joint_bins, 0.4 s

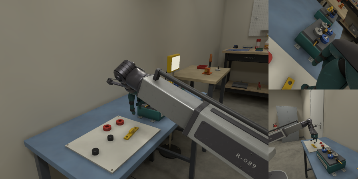R joints -18 110 172 -37 -99 69, 700 97 914, 0 0 -100, 49 -87 1, 25, tips 15 17 122, 15 78 123, 6 36 87, -9 31 79, -18 32 70. Torso joints 390. Base. Camera 53 509 1255, 81 -50 -31, -53 -85 -2

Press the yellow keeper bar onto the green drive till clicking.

115 114 113 127 135 142 68 128 128 128 128 128 128 128 128 128 128 128 128 128 128 128 128 128 128 128
